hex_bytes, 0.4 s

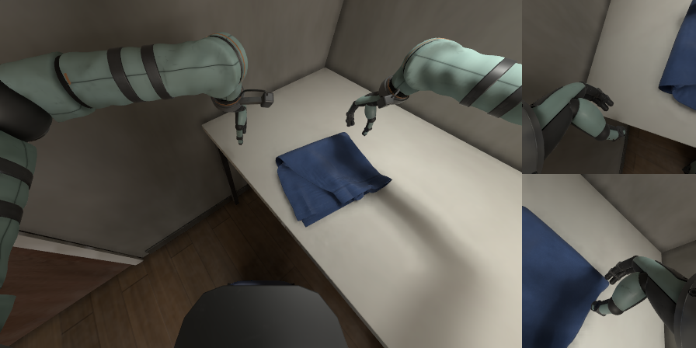R 285 360 392, 9 97 -22, -35 24 91, 45, tips 13 11 105, 18 68 105, 3 68 105. L -52 334 334, 0 97 -26, 0 -26 -97, 42, tips 13 -12 104, 18 -66 105, 3 -67 105. Base. Head 0 42. Camera 1232, 0 84 54, 100 0 0

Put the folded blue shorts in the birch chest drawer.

7DF8CF7CA8198037CE7028008008008008008008008008008008008008008008007B1800800800800800800800800800800800800800800
